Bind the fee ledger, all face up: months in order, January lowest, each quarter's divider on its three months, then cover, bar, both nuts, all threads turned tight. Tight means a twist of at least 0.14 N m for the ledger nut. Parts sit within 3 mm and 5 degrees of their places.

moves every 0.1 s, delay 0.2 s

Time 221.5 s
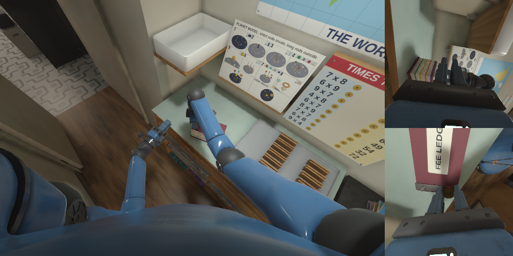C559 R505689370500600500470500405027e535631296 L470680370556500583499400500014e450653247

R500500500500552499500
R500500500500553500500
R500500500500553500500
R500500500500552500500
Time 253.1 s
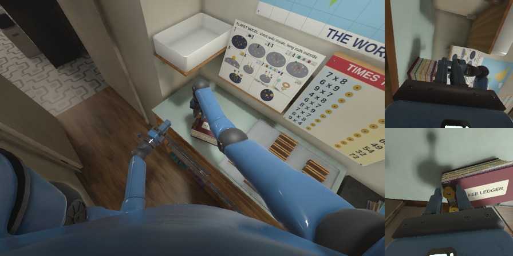C559 R511689384500600500593500463036e535619309 L470680370556500583499400500014e450653247

R500499500500487500500
R500499500
hold
hold
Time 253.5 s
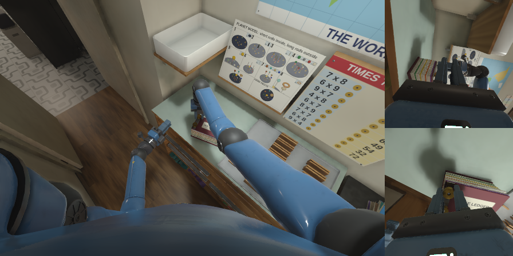C559 R511689384500600500600500502026e535618309 L470680370556500583499400500014e450653247

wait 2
R500500500500523500500
R500500500500546500500
R500500500500553500500
R500500500500553499500
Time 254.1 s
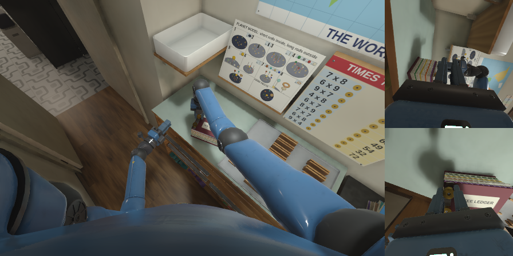C559 R511689384500600499597500478026e535618309 L470680370556500583499400500014e450653247

R500500500500554499500
R500500500500554500500
R500500500500554500500
R500500500500554500500
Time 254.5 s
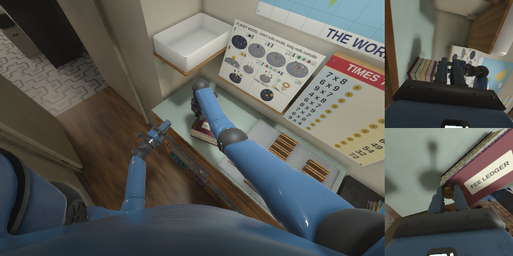C559 R511689384500600500551500414026e535619309 L470680370556500583499400500014e450653247

R500500500500554500500
R500500500500554499500
R500500500500554499500
R500500500500553500500
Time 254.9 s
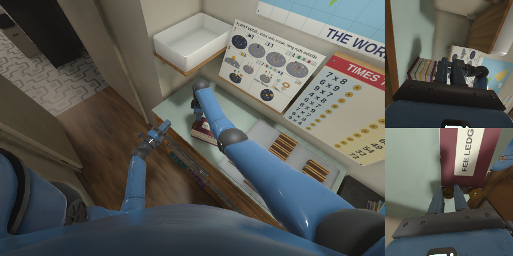C559 R511689384500600500471500404026e535619309 L470680370556500583499400500014e450653247

R500500500500554500500
R500500500500554500500
R500500500500553500500
R500500500500554500500
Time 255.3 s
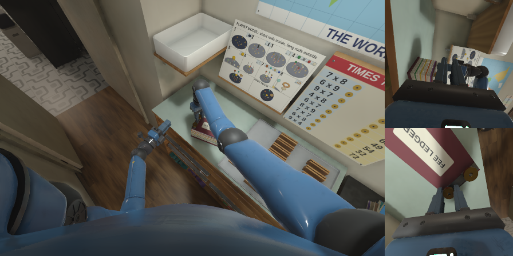C559 R511689384500600500410500456026e535619309 L470680370556500583499400500014e450653247

R500500500500554500500
R500500500500554500500
R500500500500554500500
R501500500500554500500
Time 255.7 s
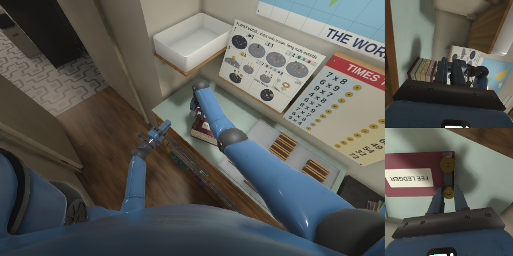C559 R511689384500600500407500536026e535619309 L470680370556500583499400500014e450653247

R501500500500553500500
R501500500499554499500
R500500500499554499500
R500500500500554500500
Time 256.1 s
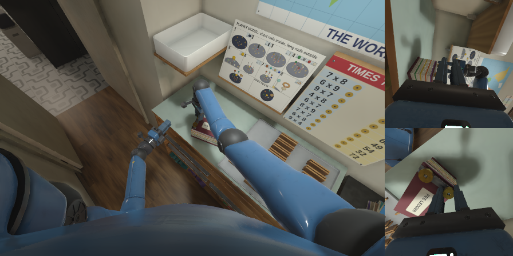C559 R511689384500600500462500593026e536619308 L470680370556500583499400500014e450653247

R500500500500553500500
R501500500500554500500
R501500500500554500500
R501500500500550500510
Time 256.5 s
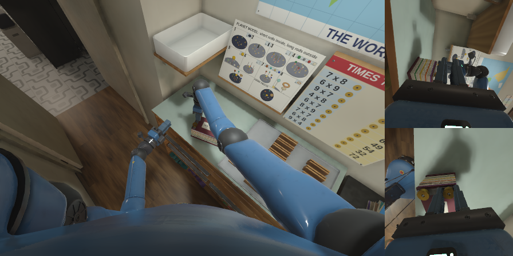C559 R511689384500600500551500586026e535619309 L470680370556500583499400500014e450653247

R500500500500532500509
R500500500500513500500
hold
hold
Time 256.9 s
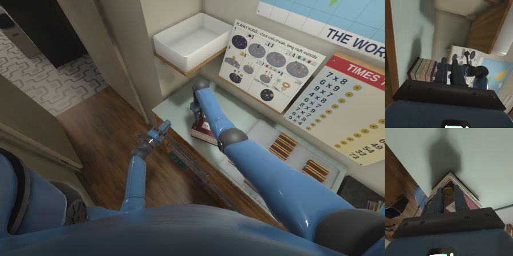C559 R511689384500600500586500551026e536619309 L470680370556500583499400500014e450653247

hold
R500499500
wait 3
R500500499500478500500
R500500499500455500500
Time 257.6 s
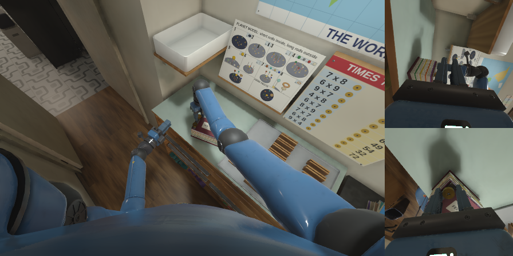C559 R511689384500600500586500550035e535619309 L470680370556500583499400500014e450653247

R500500500500448500500
R500499500500448500500
R500499500500448500500
R500500500500448500500
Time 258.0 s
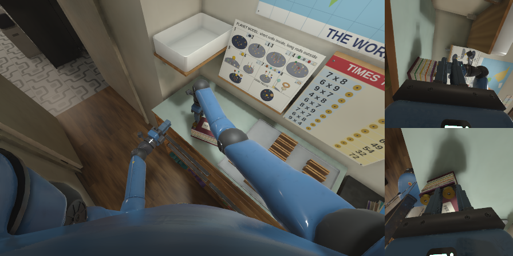C559 R511689384500600500549500587035e535619309 L470680370556500583499400500014e450653247

R500500500500447500500
R500500500500447500500
R500499500500448500500
R500499499500448500500
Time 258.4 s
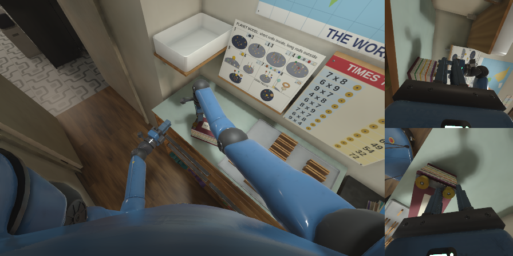C559 R511689384500600500471500596035e535619309 L470680370556500583499400500014e450653247

R500500499500447501500
R500500500500447500500
R500500500500448500500
R500500500500448500500
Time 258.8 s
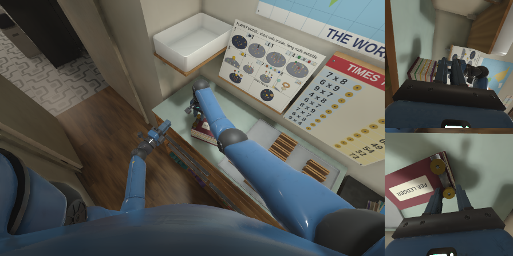C559 R511689384500600500411500545035e535619308 L470680370556500583499400500014e450653247

R501499500500448500500
R500499500500448500500
R500500500500447500500
R500500500500447500500
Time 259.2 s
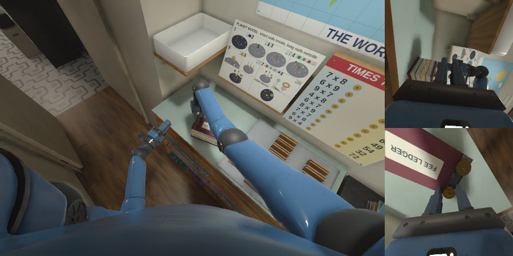C559 R512689384500600500409500459035e535619309 L470680370556500583499400500014e450653247

R500500499500448500500
R500499499500448500500
R500500500500448500500
R500500500500448500500
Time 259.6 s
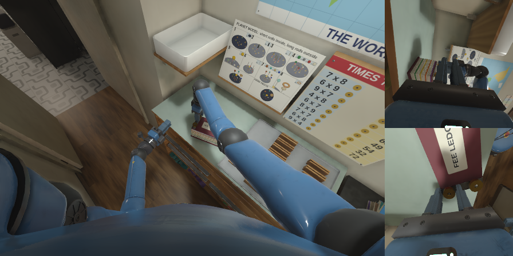C559 R511689384500600500457500410035e535619309 L470680370556500583499400500014e450653247

R500499500500447500500
R500499500500447500500
R500500500500448500500
R500500500500452500465
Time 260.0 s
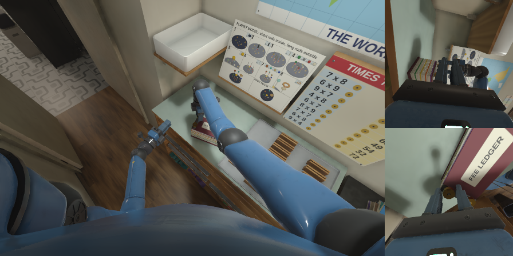C559 R511689384500600500536500407035e535619309 L470680370556500583499400500014e450653247

R500500500500469500500
R500499500500488500500
R500499500500497500500
hold
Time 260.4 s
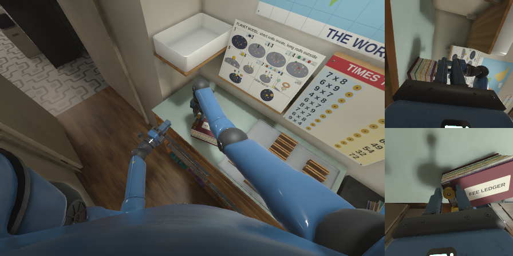C559 R511689384500600500586500449035e535618309 L470680370556500583499400500014e450653247

hold
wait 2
R500500499500522500500
R500500499500545500500
R500500499500552500500
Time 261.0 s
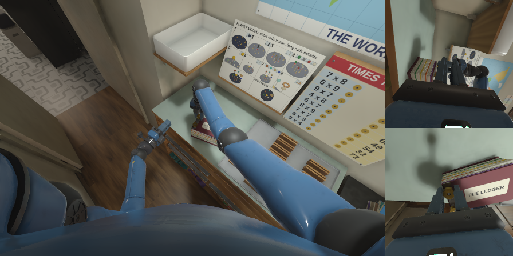C559 R511689384500600500587500450027e535618309 L470680370556500583499400500014e450653247

R500500500500552500500
R500500500500552500500
R500500500500553500500
R500500500500553500500
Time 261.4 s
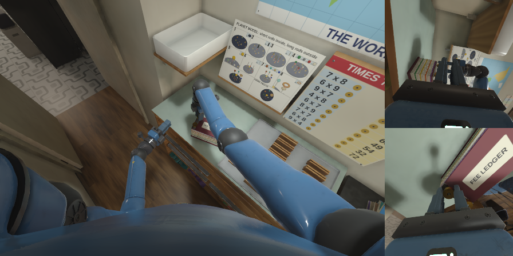C559 R511689384500600500522500402027e535618309 L470680370556500583499400500014e450653247

R500500500500552500500
R500500500500552500500
R500500500500553499500
R500500500500552499500
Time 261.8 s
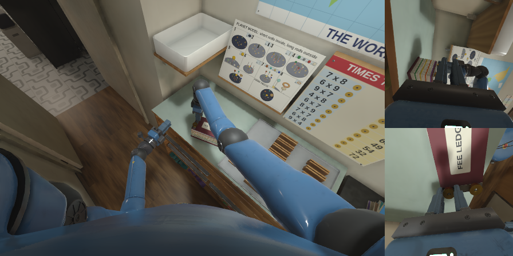C559 R511689384500600500454500411027e535619309 L470680370556500583499400500014e450653247

R500500500500552500500
R500500500500553500500
R500500500500553500500
R500500500500552500500
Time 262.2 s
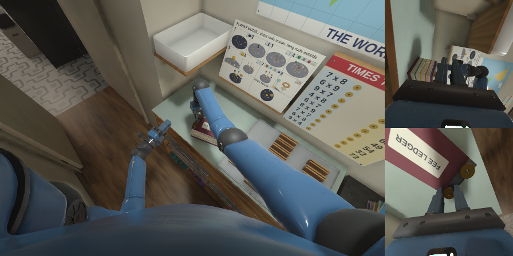C559 R511689384500600500402500481027e535619309 L470680370556500583499400500014e450653247

R500500500500552499500
R501500500500553499500
R501500500500553500500
R501500500500552500500
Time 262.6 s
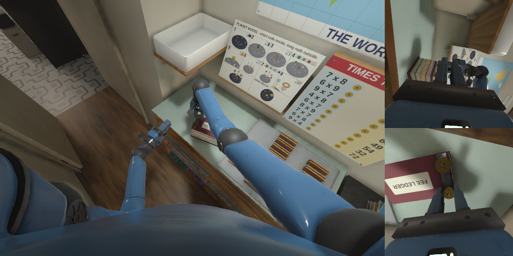C559 R511689384500600500418500558027e535619309 L470680370556500583499400500014e450653247

R501500500500552499500
R501500500500553499500
R501500500500553500500
R501500500500552500500
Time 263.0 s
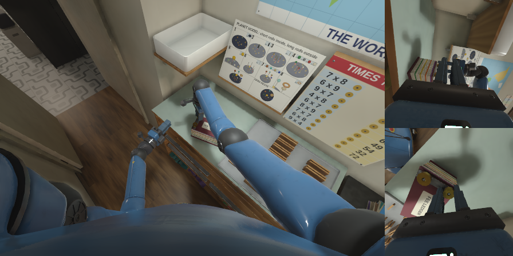C559 R511689384500600500485500599027e535619309 L470680370556500583499400500014e450653247

R501500500500552499500
R501500500500553499500
R501500500500549500510
R501500500500531500508
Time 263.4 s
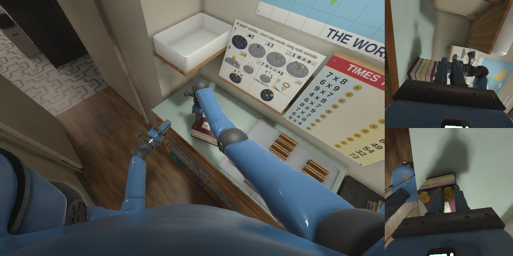C559 R511689384500600500560500580027e535619309 L470680370556500583499400500014e450653247

R501500500500512500500
R501500500500503500500
hold
hold
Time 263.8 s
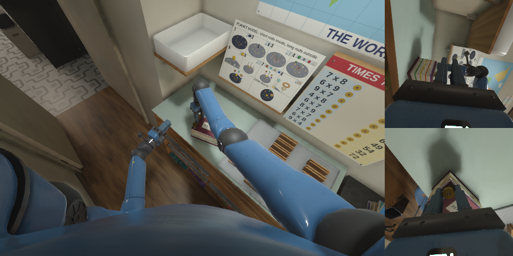C559 R512689384500600500586500551037e536619309 L470680370556500583499400500014e450653247

R499499499
hold
hold
hold
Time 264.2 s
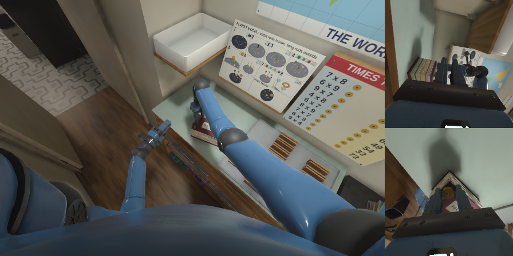C559 R511689384500600500586500551035e535619309 L470680370556500583499400500014e450653247

R500500500500478500500
R500500500500455500500
R500499500500448500500
R500499500500448500500
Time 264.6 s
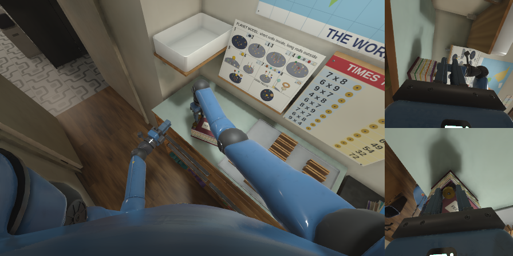C559 R511689384500600500578500562035e535619309 L470680370556500583499400500014e450653247

R500500500500448500500
R500500500500448500500
R500500500500448501500
R500499500500447501500
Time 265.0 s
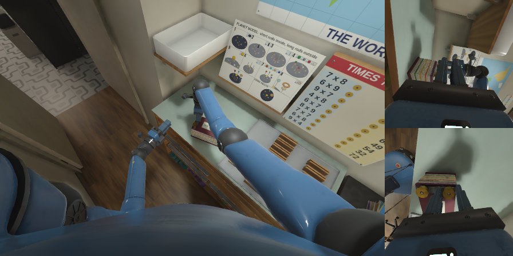C559 R511689384500600500510500599035e535618309 L470680370556500583499400500014e450653247

R500499500500447500500
R500500499500448500500
R500500499500448500500
R500500500500447500500
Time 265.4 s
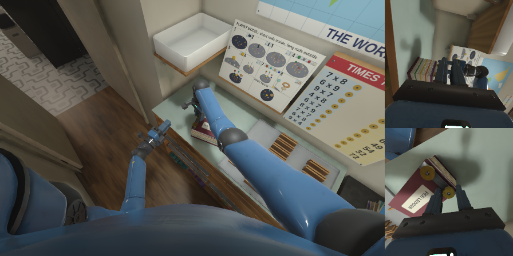C559 R511689384500600500435500576035e535618309 L470680370556500583499400500014e450653247

R500500500500447500500
R500499500500448500500
R500499500500448500500
R500500500500447500500
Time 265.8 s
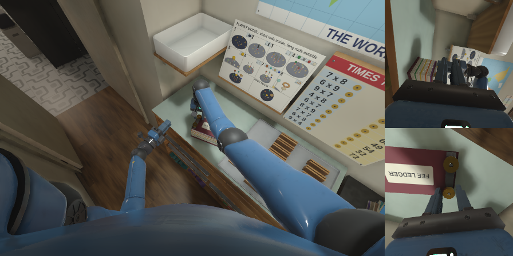C559 R511689384500600500400500497035e535619309 L470680370556500583499400500014e450653247

R500500500500447500500
R500499500500447500500
R500499500500448500500
R500500499500448500500
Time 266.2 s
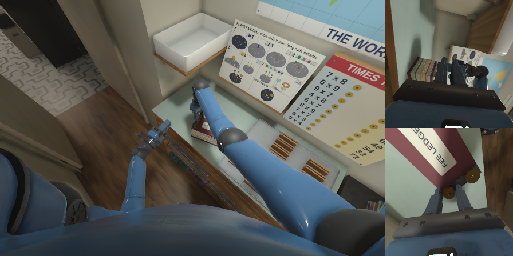C559 R511689384500600500426500433035e535618309 L470680370556500583499400500014e450653247

R500500499500447500500
R500500500500448500500
R500500500500448500500
R500500500500448500500
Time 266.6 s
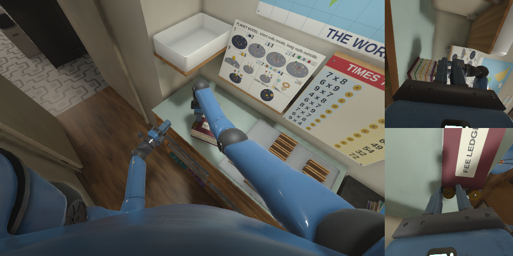C559 R511689384500600500507500400035e535619309 L470680370556500583499400500014e450653247

R501500500500447500500
R501499500500451500465
R500499500500469500500
R500500499500488500500
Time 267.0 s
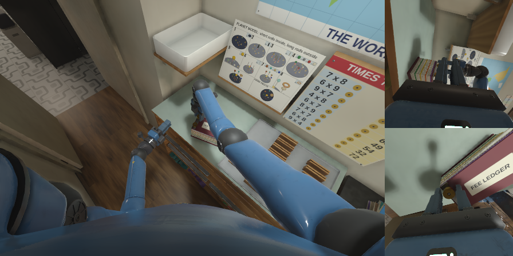C559 R512689384500600500576500435035e535619309 L470680370556500583499400500014e450653247

hold
R500500500
hold
hold
